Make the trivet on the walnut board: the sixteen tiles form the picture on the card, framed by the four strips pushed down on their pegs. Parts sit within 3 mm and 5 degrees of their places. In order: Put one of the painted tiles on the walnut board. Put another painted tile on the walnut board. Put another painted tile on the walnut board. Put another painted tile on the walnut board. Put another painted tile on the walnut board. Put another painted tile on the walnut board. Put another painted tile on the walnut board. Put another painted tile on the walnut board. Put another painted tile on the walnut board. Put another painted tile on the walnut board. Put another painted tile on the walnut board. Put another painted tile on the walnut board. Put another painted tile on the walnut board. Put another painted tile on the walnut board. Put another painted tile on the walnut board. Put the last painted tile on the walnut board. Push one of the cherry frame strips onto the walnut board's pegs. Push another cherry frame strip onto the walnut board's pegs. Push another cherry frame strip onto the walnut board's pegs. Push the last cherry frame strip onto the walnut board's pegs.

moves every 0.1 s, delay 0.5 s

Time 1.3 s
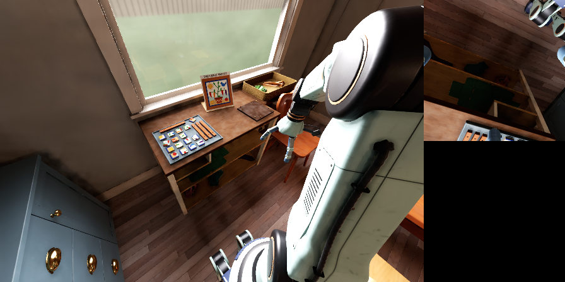C546 R578614357500600500412500453142t500418647i571541647m429541647e547510286

hold
B501499500
B503497501
B505493501
B508490502
B511487502
B514483503
B516480503
B518478504
B521475505
B523473505
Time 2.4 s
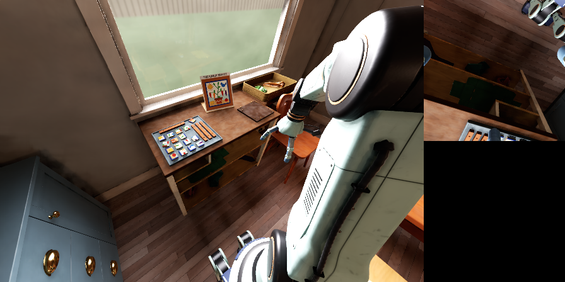C546 R578614357500600500412500453142t500418647i571541647m429541647e547510288

B525470505
B526469505
B528466506
B529465506
B530464507
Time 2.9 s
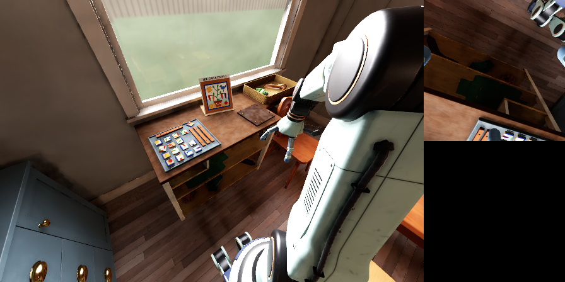C546 R578614357500600500412500453142t500418647i571541647m429541647e547510287

B531463507
B531463507
B532462507
B533460507
B532461506
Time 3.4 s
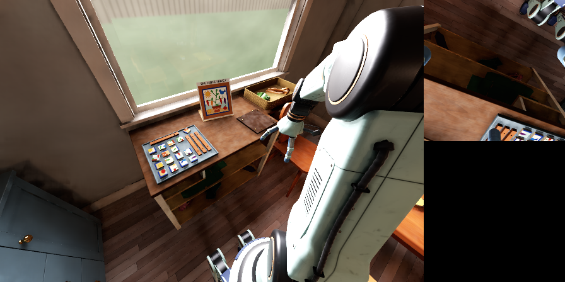C546 R578614357500600500412500453142t500418647i571541647m429541647e548510289

B532461506
B531463507
B530464507
B529465506
B528466506
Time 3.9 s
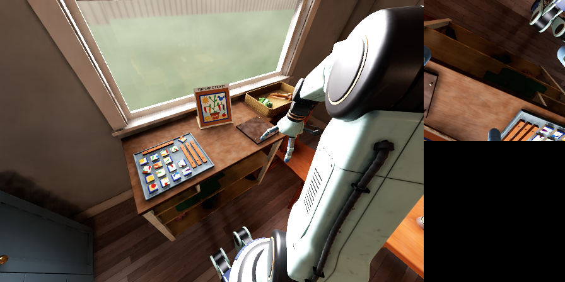C546 R578614357500600500412500453142t500418647i571541647m429541647e547510286

B527468506
B525470505
B523473505
B521475505
B518477504
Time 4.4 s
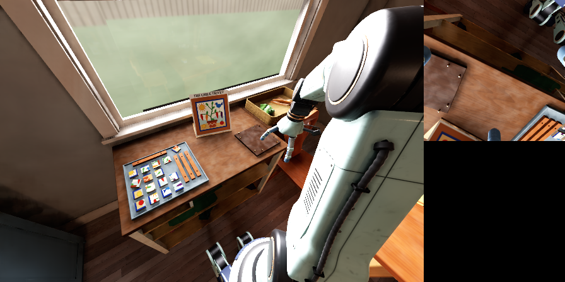C546 R578614357500600500412500453142t500418647i571541647m429541647e547510286

B516480503
B514484503
B511487502
B508490502
B506493501
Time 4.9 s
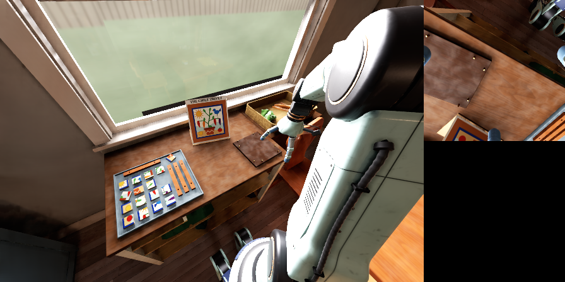C546 R578614357500600500412500453142t500418647i571541647m429541647e547510286

hold
hold
hold
hold
hold
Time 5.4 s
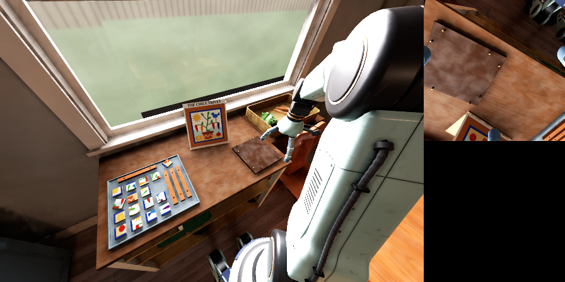C546 R578614356500600500412500453142t500418647i571541647m429541647e547510286

hold
hold
hold
R495498502501501500500
R488496504502503501500
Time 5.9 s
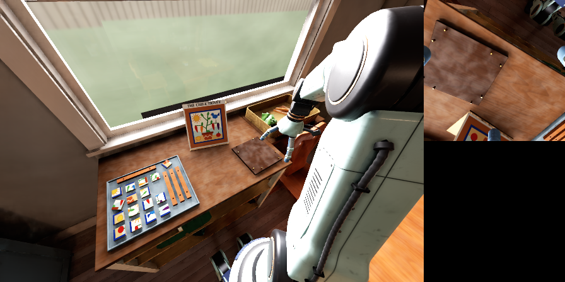C546 R578614357500600500412500453142t500418647i571541647m429541647e547510286

R477495508503507501500
R466494512504510501500
R453492516505513503500
R444491520507516504500
R439491522508517505500
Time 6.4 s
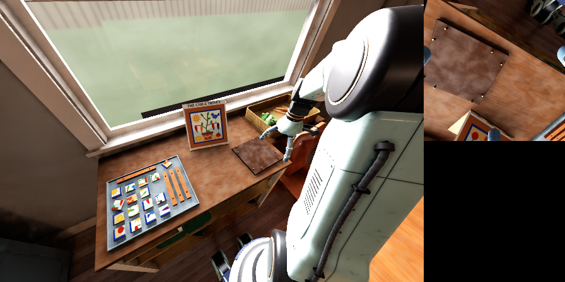C546 R575613358500600501411500455142t500418647i571541647m429541647e546510285

R438492522508517505500
R440494521507517506500
R440497521507517507500
R439499522507517507500
R440500521507516507500
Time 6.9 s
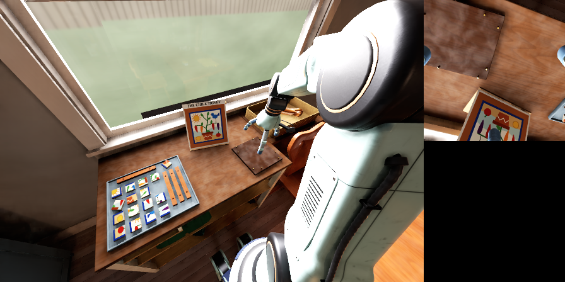C546 R549609368497599513402500480142t500418647i571541647m429541647e541509282

R450501518506513507500
R460502514505511506500
R472502510503508505500
R481502507502505504500
R490501505502502502500
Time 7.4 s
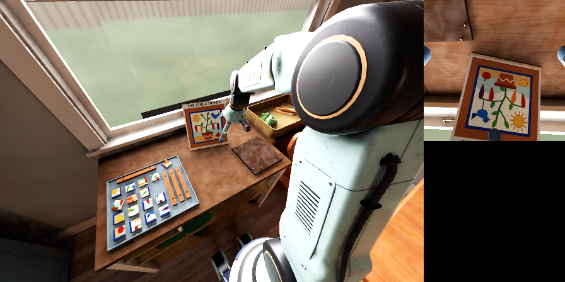C546 R519607379494597525401492508142t500418647i571541647m429541647e537510284

R495501502501501501500
R498501500
hold
hold
R505501500
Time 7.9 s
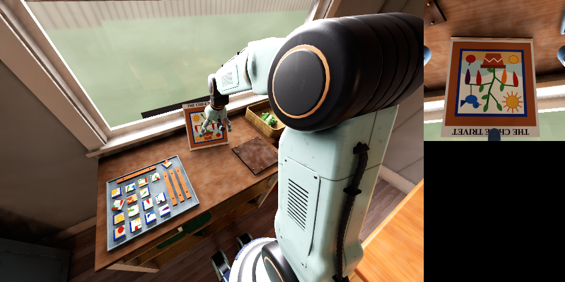C546 R502608385491594533404483523142t500418647i571541647m429541647e532512289

R511501498499499499500
R521504496498498499500
R532507495497497498500
R543511493496496498500
R552515490495495497500
R556516490494494497500
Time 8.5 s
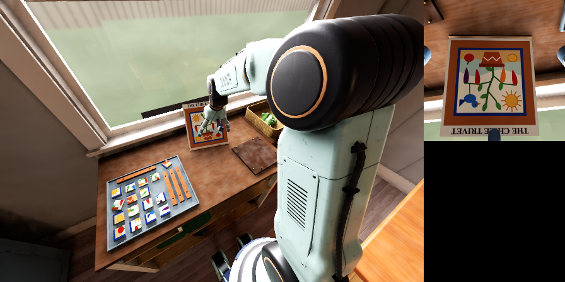C546 R502608385491594533405482524142t500418647i571541647m429541647e532512289

R556517490494494497500
R556519491495495497500
R557520490494495497500
R556521490494495497500
R555522491495495496500
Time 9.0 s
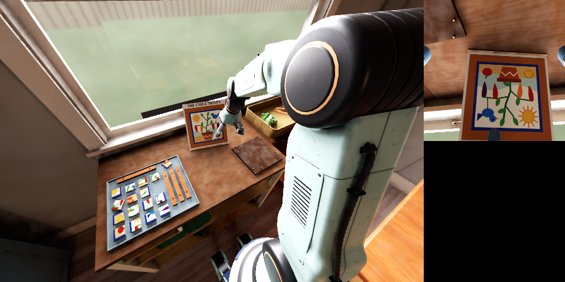C546 R521613382492596527403487518142t500418647i571541647m429541647e536511289

R557523490494494496500
R555523490494495497500
R547521492495496498500
R537517494496496498500
R526513495497497498500
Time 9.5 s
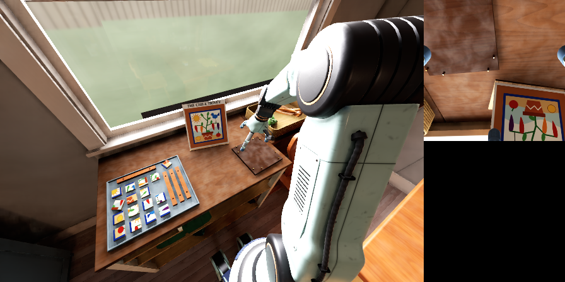C546 R552624375493599516401492509142t500418647i571541647m429541647e543513294

R517508497
R510505499
R505503500500499499500
hold
hold
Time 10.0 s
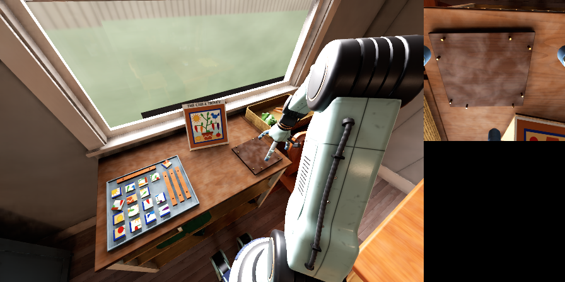C546 R581636370496600505400496499142t500418647i571541647m429541647e555520305

hold
R495498497
R489496494499501500500
R479492489
R469489484499500499500
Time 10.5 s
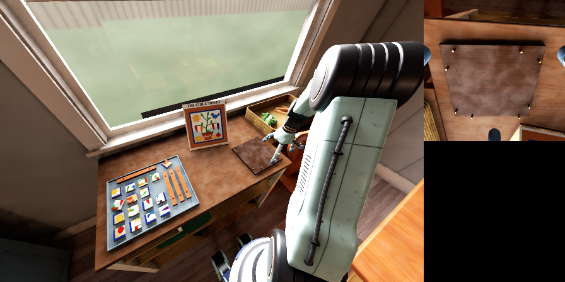C546 R585638369497600504400497498142t500418647i571541647m429541647e556521306

R457485478498500499500
R447483473
R444482472498501499500
R443482471497501499500
R444483471497500500500
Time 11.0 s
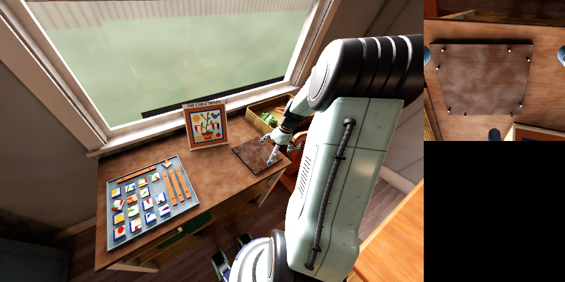C546 R576635364498600503400498499142t500418647i571541647m429541647e551517300

R444483471497500500500
R443483471497501500500
R443483471497501500500
R444484471497500500500
R443484472497500500500
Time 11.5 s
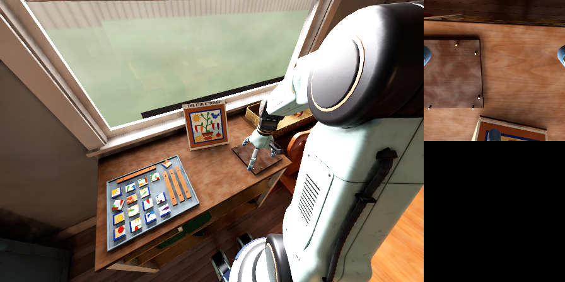C546 R549626351500600500400500500142t500418647i571541647m429541647e541510285

R442484471497501501500
R444485472497501501500
R443486471497501500500
R442486471497500500500
R442486472497500500500
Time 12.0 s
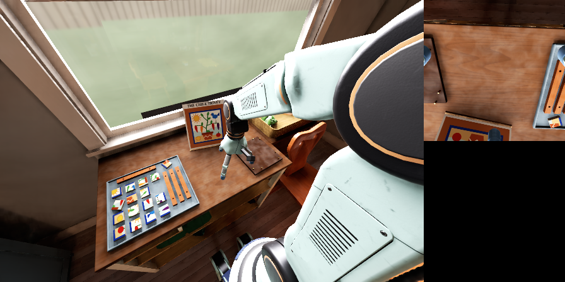C546 R514616334503600496400503501142t500418647i571541647m429541647e538506268

R442486471497501500500
R443487472497501500500
R443488472497500500500
R442488471497500500500
R444488472497501500500
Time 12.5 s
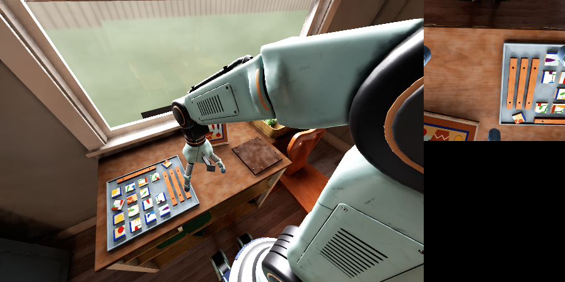C546 R483608318505600493400505502142t500418647i571541647m429541647e536506269

R452491476497501500500
R462493481
R473495487498500501500
R483498491
R490499495
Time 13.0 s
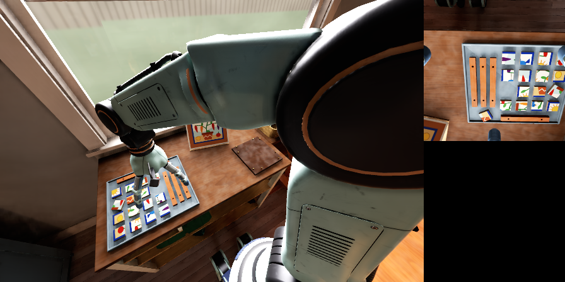C546 R455602304506599489400507502142t500418647i571541647m429541647e526509274

R494499498
hold
hold
hold
Rt500501499i496498500m504498500
